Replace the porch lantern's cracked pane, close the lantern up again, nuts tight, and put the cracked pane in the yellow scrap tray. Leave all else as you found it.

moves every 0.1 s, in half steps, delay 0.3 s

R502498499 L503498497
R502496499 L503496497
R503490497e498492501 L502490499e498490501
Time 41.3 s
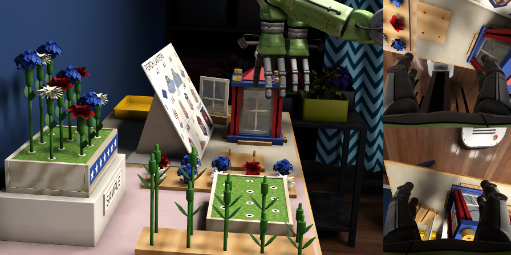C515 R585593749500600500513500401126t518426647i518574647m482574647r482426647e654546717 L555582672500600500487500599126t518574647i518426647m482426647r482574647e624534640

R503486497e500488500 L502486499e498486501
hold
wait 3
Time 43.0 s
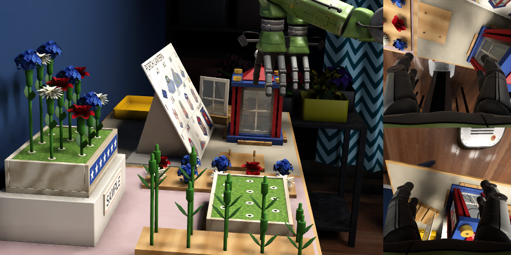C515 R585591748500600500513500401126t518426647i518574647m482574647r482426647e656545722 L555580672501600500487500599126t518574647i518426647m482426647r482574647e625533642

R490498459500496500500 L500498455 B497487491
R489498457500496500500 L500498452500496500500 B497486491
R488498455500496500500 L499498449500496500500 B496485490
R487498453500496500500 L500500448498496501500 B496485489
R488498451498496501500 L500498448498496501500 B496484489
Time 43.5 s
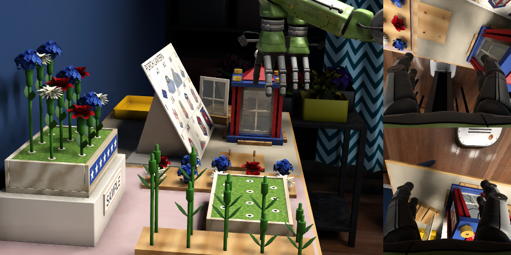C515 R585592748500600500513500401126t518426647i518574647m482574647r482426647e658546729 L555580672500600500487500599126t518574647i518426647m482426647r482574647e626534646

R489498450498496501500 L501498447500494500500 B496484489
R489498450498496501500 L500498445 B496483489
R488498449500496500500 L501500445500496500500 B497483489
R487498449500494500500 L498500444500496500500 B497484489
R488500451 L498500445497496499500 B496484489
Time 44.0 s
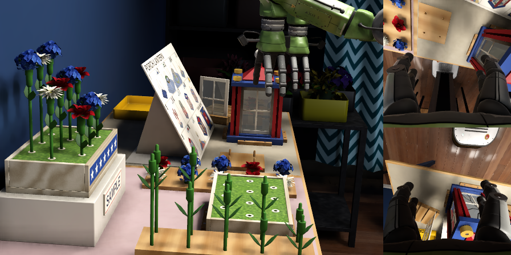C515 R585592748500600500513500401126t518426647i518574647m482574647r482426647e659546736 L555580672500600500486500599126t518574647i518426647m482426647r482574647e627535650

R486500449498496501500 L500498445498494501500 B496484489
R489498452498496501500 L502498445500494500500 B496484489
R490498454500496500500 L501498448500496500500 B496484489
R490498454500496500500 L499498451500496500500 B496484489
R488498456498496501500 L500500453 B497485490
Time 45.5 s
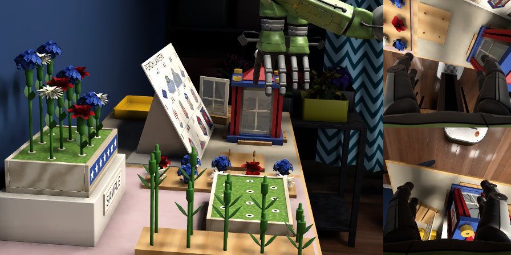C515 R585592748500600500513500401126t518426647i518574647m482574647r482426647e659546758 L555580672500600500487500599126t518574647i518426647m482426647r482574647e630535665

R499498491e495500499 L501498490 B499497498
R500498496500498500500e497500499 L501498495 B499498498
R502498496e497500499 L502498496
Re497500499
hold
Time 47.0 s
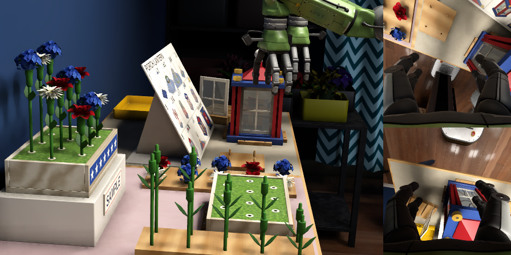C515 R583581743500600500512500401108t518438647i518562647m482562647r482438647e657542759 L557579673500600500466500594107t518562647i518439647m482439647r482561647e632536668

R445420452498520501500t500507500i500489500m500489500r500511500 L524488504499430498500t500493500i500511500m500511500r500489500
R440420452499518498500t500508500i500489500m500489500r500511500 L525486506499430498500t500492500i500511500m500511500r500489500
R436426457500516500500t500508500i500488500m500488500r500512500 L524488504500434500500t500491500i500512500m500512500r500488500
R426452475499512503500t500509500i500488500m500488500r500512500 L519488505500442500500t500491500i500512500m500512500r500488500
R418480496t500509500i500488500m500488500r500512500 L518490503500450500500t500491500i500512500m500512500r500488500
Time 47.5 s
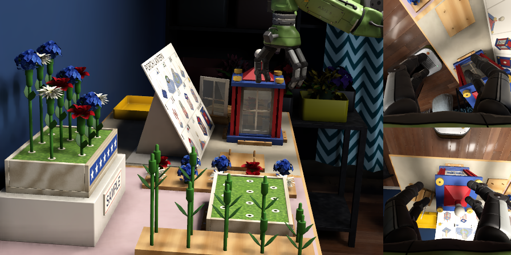C515 R569559730500600500497500400082t518448647i518546647m482546647r482455647e640527751 L563576673500600500417500555081t518552647i518455647m482455647r482545647e636536668

R431496507t500509500i500495500m500495500r500505500 L514492503500464500500t500492500i500512500m500512500r500488500
R454500509t500510500i500495500m500495500r500505500 L509496504501476497500t500490500i500506500m500506500r500494500
R478500506t500512500i500497500m500497500 L507496503499488498500t500488500i500506500m500506500r500494500
Rt500510498i500483496m500483496r500517496 Lt500488500i500504500m500504500r500496500
Rt500501500i500498500m500498500r500501500 Lt500496499i500508498m500508498r500492498
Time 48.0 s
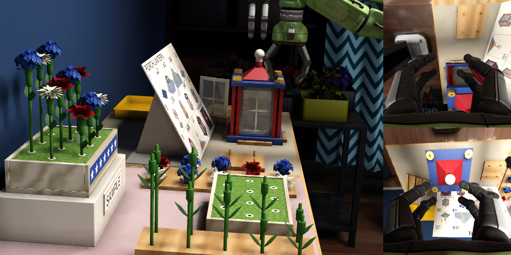C515 R550551726501600501490501400054t518461647i518531647m482531647r482469647e620514746 L567574674500600500401500513050t518539647i518472647m482472647r482528647e640538668

Rt500503499i500497499m500497499r500503499 Lt500483494i500527489m500527489r500473489
Rt500501501i500507502m500507502r500493502 Lt500497499i500502499m500502499r500498499
Ri500504501m500504501r500496501 Lt500486496i500514495m500514495r500486495
Lt500505503i500486505m500486505r500514505
hold
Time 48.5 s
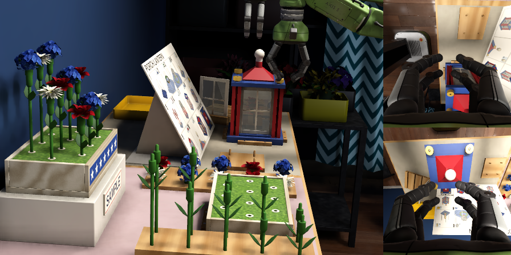C515 R548551726500600500490500400036t518471646i518524646m482524646r482476646e618514746 L568573674500600500400500510014t518520644i518490642m482490642r482510642e640537668

R507498503 Lt500507503
L506496501
hold
hold
hold
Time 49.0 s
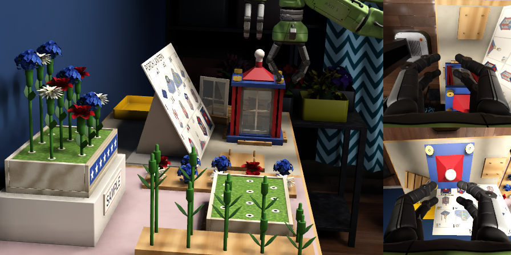C515 R548551726500600500490500400039t518472647i518527647m482527647r482472647e618515746 L568573674500600499400500510028t518523647i518478646m482478646r482522646e640537668

hold
R505516497
R506534491500498500500e502520496
R507550489e505522497
R506554491e507524500
R504548495e504526502
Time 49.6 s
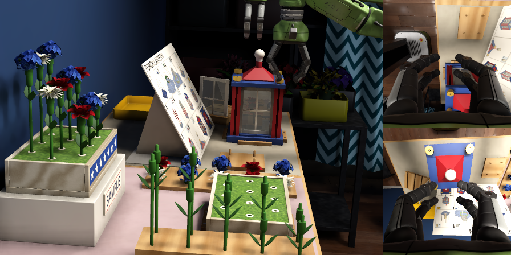C515 R548552726500600500490500400039t518472647i518527647m482527647r482472647e619516746 L568573674500600499400500510029t518523647i518477646m482478646r482522646e640537668

R502534499t500503500i500497500m500497500r500503500e500522500
R503518501t500509500i500495500m500495500r500509500e498514501 Le496498500
Rt500505500i500494500m500494500r500506500
R504498502t500505500i500494500m500494500r500506500
Rt500501500i500494500m500494500r500505500
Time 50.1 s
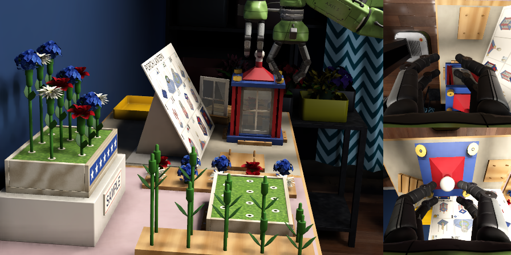C515 R549565724500600500491500400038t518473647i518527647m482527647r482473647e620522745 L568573674500600499400500510029t518523647i518477646m482477646r482522646e640537668

Rt500502499i500497499m500498499r500502499
Rt500505498i500493497m500494497r500506497
Rt500509497i500488496m500490496r500510496
R503496501t500510497i500487495m500490496r500511496
R503484501t500510497i500487496m500492498
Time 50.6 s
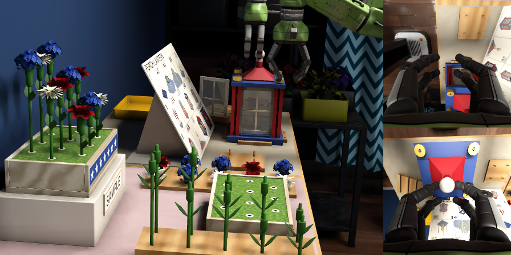C515 R549565724500600500491500400026t518479647i518521647m482519647r482482647e621523745 L568573674500600500400500510029t518523647i518477646m482477646r482522646e640537668

R505470504t500510497i500486496r500505499
R507458515r500502500
R511454533499500498500
R520468563e518468533 Le496502500
R526486592
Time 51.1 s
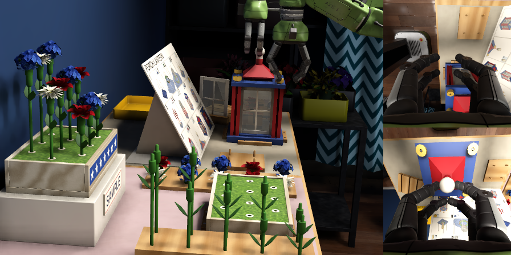C515 R549563724500600500491500400024t518481646i518521646m482508642r482493642e621521745 L568573674500600499400500510029t518523647i518477646m482477646r482522646e640537668

R530496606
R531500608
R530500606
R529500604
R529498604
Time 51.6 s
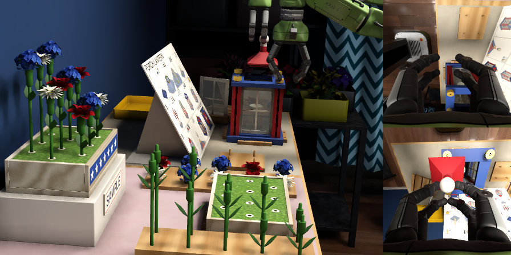C515 R554556742500600499491499400024t518481646i518521647m482508643r482493643e627517755 L568573674500600500400500510029t518523647i518477646m482477646r482522646e640537668

R529498604
R531500603
R530504602
R525526590
R520554575
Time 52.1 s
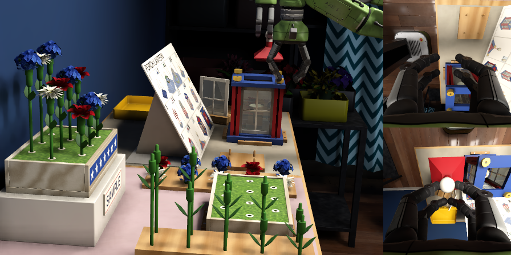C515 R561556771500600499491499400024t518481646i518521647m482508643r482493643e635517766 L568573674500600500400500510029t518523647i518477646m482477646r482522646e640537668

R515582543
R507598515
R503606501
R502604496
R502604496
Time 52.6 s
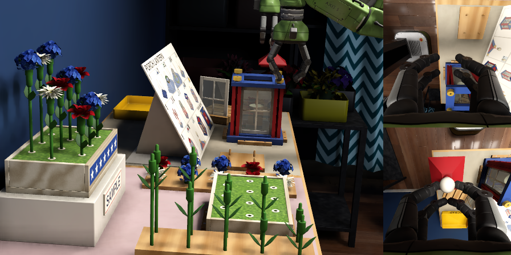C515 R567567792501600499491499400024t518481646i518521647m482508643r482493643e639525774 L568573675500600499400500510029t518523647i518477646m482477646r482522646e640537668

R503602498
R502590499
R502572499
R501548497
R501528497t500507498i500489497
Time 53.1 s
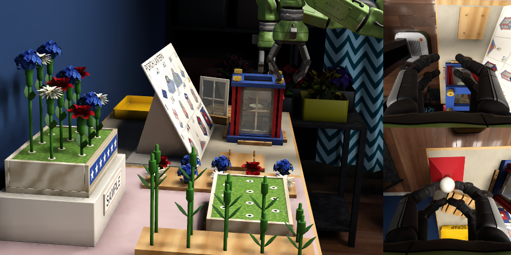C515 R567596792501600500491500400024t518481646i518521647m482508643r482493643e641540774 L568573674500600499400500510029t518523647i518477646m482477646r482522646e640537668

R501510497t500502499i500496499m500499500
R503502498t500499500i500501500m500501500r500499500
Rt500499500i500501500m500502500r500498500
Rt500499500i500502500m500503500r500497500
Rt500498500i500502500m500503500r500497500
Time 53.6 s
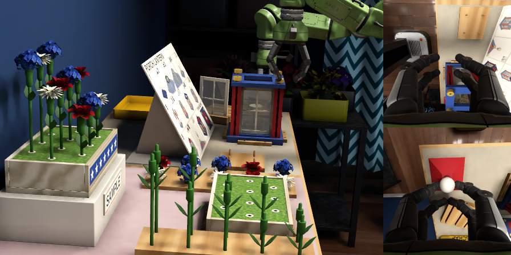C515 R567609792501600500491500400024t518480647i518521647m482508643r482493643e642545773 L568573674500600499400500510029t518523647i518477646m482477646r482522646e640537668

Rt500494499i500505499m500509501r500491501
Rt500493500i500506500m500514503r500485503
Rt500496500i500504500m500514503r500485503
Rm500510502r500489502
Rm500506501r500494501
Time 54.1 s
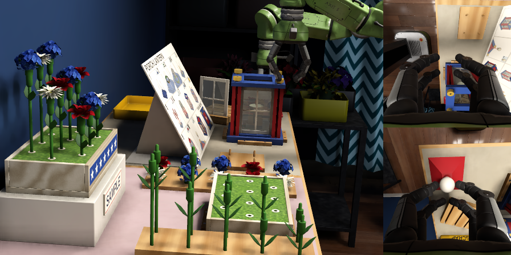C515 R567609792501600500491500400034t518475646i518525647m482514643r482487643e642545773 L568573674500600499400500510029t518523647i518477646m482477646r482522646e640537668

hold
Rr500498501
hold
R502498499
hold
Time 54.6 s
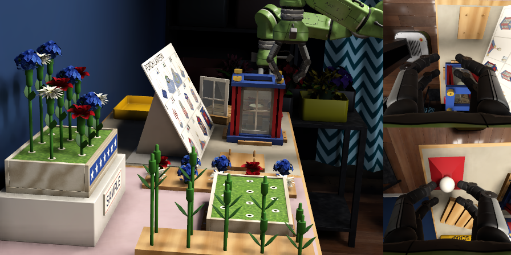C515 R567609792501600500491500400039t518472647i518528647m482527646r482472647e642545773 L568573674500600499400500510029t518523647i518477646m482477646r482522646e640537668

hold
R502488499 L500500504501506502500
R502478499 L502500511501512502500
R502466499e496498500 L501498516500520500500e499490506
R503454498500504500500t500503500i500497500m500498501r500503500e496504500 L498498520500526500500e500482507
R502434499500530500500t500502499i500497499m500498500r500503499e497502502 L499500524501532502500e500482507
R502418499500560500500t500506499i500491498m500492499r500508498e492496502 L499500529499538503500e501488509
R500408500500578500500t500503500i500497500m500497500r500503500 L497500533499542503500
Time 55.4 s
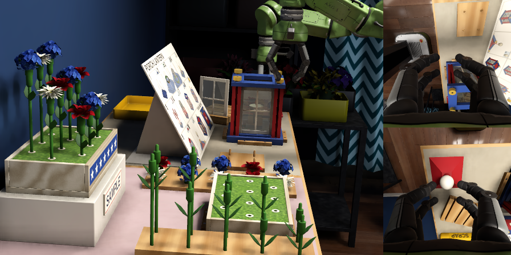C515 R567605792500600500491500400039t518472647i518528647m482527646r482472647e642544773 L568573676500600500402500518029t518523647i518477646m482477646r482522646e640537669

R500408496499586498500t500502500i500496499m500496499r500504500 L496500535499544503500
R491418477499586498500t500500501i500501501m500501501r500499501 L496500535499546503500
R481432458497584499500 L498498534499546503500
R469454434497572499500 L498498534499546503500
R460478416497556499500 L496500535499546503500
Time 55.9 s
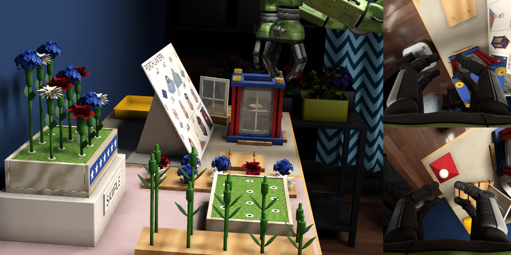C515 R567581791500600500435499424028t518477646i518522646m482522646r482478646e638540773 L566574686498600499417499555029t518523647i518477646m482477646r482522646e640533672

R458492409497546499500 L496500535499546503500
R458498409496542500500 L497500533499544503500
R456498410496542500500 L498500534499544503500
R458498409496540500500 L498500534498544501500
R458498409496540500500 L498500532497540502500
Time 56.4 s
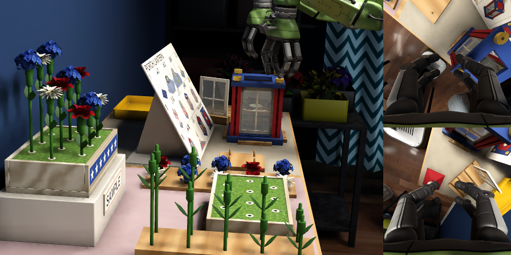C515 R558574774500600498405499468029t518477647i518523647m482523647r482477646e630538768 L565574695496600499445498583029t518523647i518477646m482477646r482522646e639532675

R458498409496540500500 L499500529499536503500
R461498414496538500500 L499498524499530503500
R466498425497534502500 L499498517498524501500
R475498445497526502500 L500500512500516500500
R485498464497516502500 L502500508501510502500
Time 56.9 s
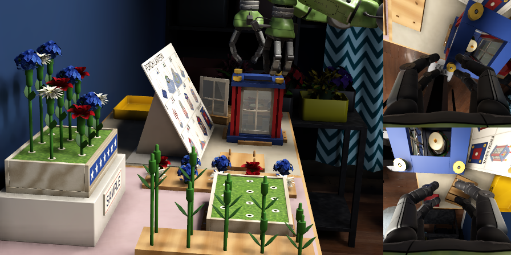C515 R545574749500600495400500506029t518477647i518523647m482523647r482477646e618536758 L563574704494600500480499598029t518523647i518477646m482477646r482523646e638531678

R494500483 L503498505
L504498502500502500500
hold
hold
hold
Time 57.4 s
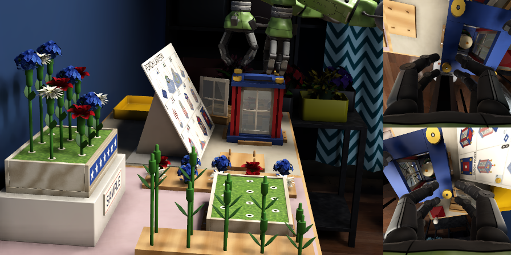C515 R538574735498600494404500526029t518477647i518523647m482523647r482477646e613531752 L563574707493600500494500600029t518523647i518477646m482477646r482523646e637530679

R503498501 L502498499
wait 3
R504498502
hold
hold
R504498500
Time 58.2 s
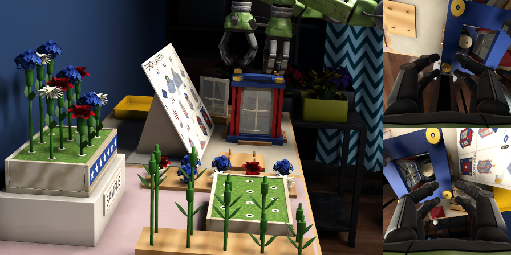C515 R538574736498600493403500526029t518477647i518523647m482523647r482477646e613532752 L563574707494600500495500600029t518523647i518477646m482477646r482523646e637530679

hold
R504506500 L503506498
R504520500500502500500 L505522497498500501500
R504528500 L506532499
R504526500 L503530501
R504520500t500506500i500495500m500494500r500505500 L503520501t500495500i500504500m500504500r500496500
L503508501
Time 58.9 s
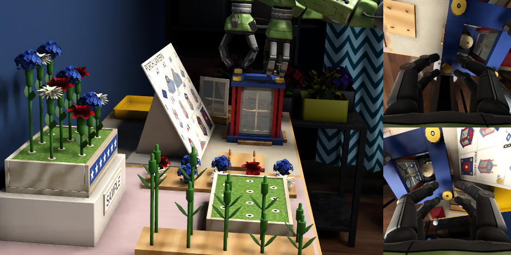C515 R539576736498600493404500526029t518477647i518523647m482523647r482477646e614533752 L563576706494600499495500600029t518523647i518477646m482477646r482523646e637531679

R503500501t500506500i500495500m500494500 Lt500494500i500504500m500504500r500496500
Rt500504500i500495500m500499499r500505500 Lt500496500i500504500m500505500r500496500
Rt500503499i500496499m500494498r500504499 Lt500497500i500504500m500499500r500496500
Rt500505498i500492497m500488496r500508497 Lm500499500r500496500
Rt500507496i500489495m500484494r500512495 Li500501500m500503499r500499500
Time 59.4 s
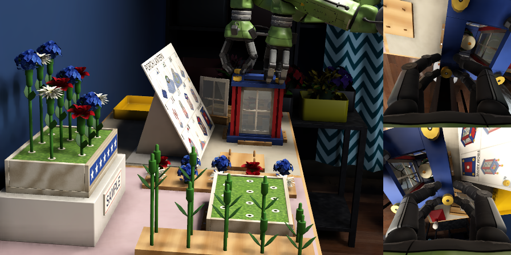C515 R539580736498600493404500527019t518483647i518518647m482520648r482481646e615534752 L563581707493600499495500600021t518518647i518481646m482480647r482520646e638533679

Rt500506497i500491496 Lt500496498i500505498m500509497r500494498
R506498499500482500500i500495498 L504502495498482501500t500492497i500510496m500514496r500490497
R511498498500450500500t500501500 L504502491498450501500t500491497i500511496m500516495r500488496
R513498499500428500500 L505502490500428500500m500515495r500488496
R514496501500422500500 L508502490500420500500t500507503i500493504m500505500r500497501
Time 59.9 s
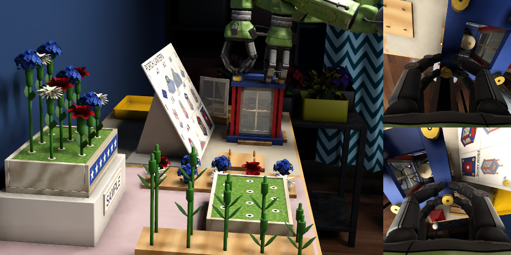C515 R539581736498600493404500527000t518491643i518507643m482520647r482483646e615534752 L563581707493600500495500600013t518514646i518485646m482480647r482518646e638533679

R514496503500422500500 L511502491500418500500m500506499
R513498506500420500500 L515502493500418500500t500507502i500492503m500508499r500496501
R510496505500438500500t500499500i500501500m500488496r500510496 L514502496500436500500t500508501i500491501m500505498r500502501
R507496503500470500500t500494501i500507502m500495498r500504498 L511504503502468499500t500508500i500491500m500503497r500506501
Rt500488503i500514504m500503500r500497500 L510504508501490497500m500503496r500507500
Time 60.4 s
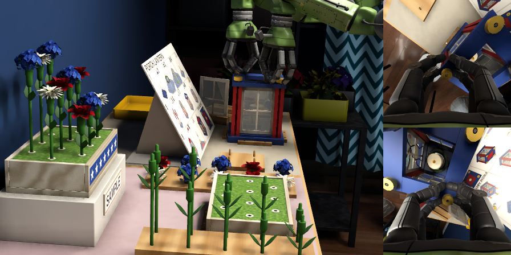C515 R541581736502600493406500467000t518492644i518506642m482518646r482483646e615534752 L563581704494600495439500579008t518513646i518488646m482478649r482517646e637535679

Rt500487503i500515504m500505501r500495501 Lr500507500
R507498503500500500500m500505501r500495501 L506502506m500504497r500507501
R504500502m500504500 Lr500506501
Rm500502500r500499500 Lm500500501r500506502
Rt500505500i500495500m500494500r500505500 L503502501t500494500i500505500m500501502r500498501
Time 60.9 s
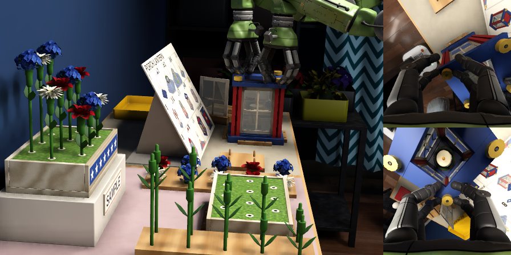C515 R542580736504600494419500442024t518479646i518519646m482521647r482479646e615533752 L565581703496600494419500559028t518522647i518478647m482478646r482521646e637536679

R503498501i500495500m500495500 L506504506r500497501
Rt500506500i500495500m500494500r500505500 L509504506t500494500i500505500m500503501r500496501
Rt500501499i500499499m500498499r500501499 Li500504500m500504501r500496501
Rt500503498i500495498m500493497r500505498 L507506503500500500500i500503500m500499500r500495500
Rt500506497i500490496m500488495r500510496 Lt500497498i500504498m500504498r500496498
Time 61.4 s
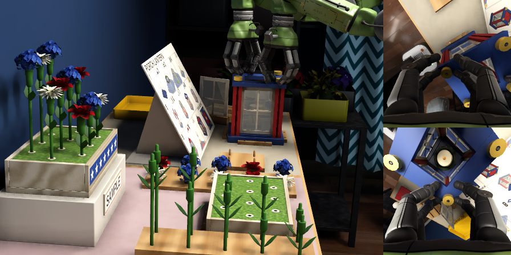C515 R542580736504600494419500442021t518482647i518518647m482521647r482481647e615533752 L565581704496600494419500559020t518517647i518481647m482480646r482520646e638536679

R506498506500474500500t500508498i500488496m500485495r500512496 L509506499500474500500t500494497i500509496m500509496r500492496
R509498511500428500500i500492497 L514504496499428498500t500491496i500512495m500514495r500488495
R511498514500396500500 L518504496499396498500m500513496r500489496
R510498517502386499500 L521502499500384500500t500497499i500505498
R508498516502386499500e496492498 L521502504500382500500e500500500
